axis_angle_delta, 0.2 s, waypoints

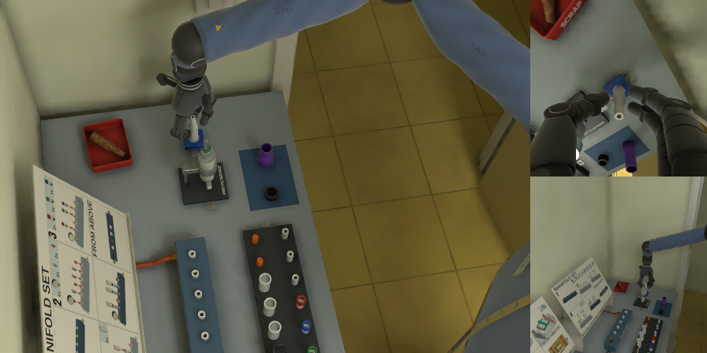R 946 -188 874, 0 0 -100, -3 -100 0, 30, tips 0 -26 176, 15 25 178, -15 27 178. Base. Camera 364 720 2558, 19 -45 -87, -88 -47 5

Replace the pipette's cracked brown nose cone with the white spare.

position: 0.0 -0.1 -1.3; rotation: 0.15 -0.98 -0.11 0.2; gripper: 2.1; thumb: 0.0 0.5 0.0; index: 0.0 -0.5 0.0; middle: 0.0 -0.4 0.0
